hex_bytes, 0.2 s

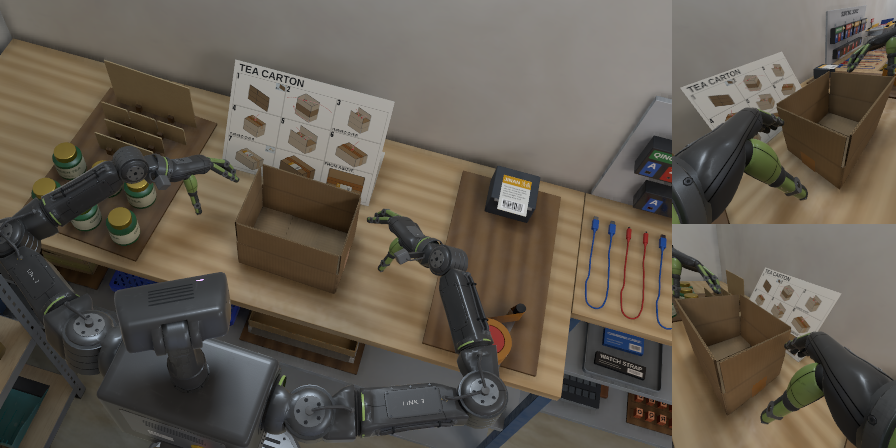R 194 1403 805, -50 86 11, -18 -23 96, 96, tips 15 -12 123, 21 106 124, 4 106 125, -12 107 122, -28 105 102. L -189 1399 924, 48 86 -19, -69 23 -69, 96, tips 15 12 123, 21 -104 125, 4 -106 125, -13 -107 122, -28 -105 102. Base. Camera 1582, 6 85 52, 100 -7 0

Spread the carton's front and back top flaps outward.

89B85079E8E976C5F10078008008008008008008008008008008008008008008008A37B078F6FB756A35000800800800800800800800800800800800800800800800800800800
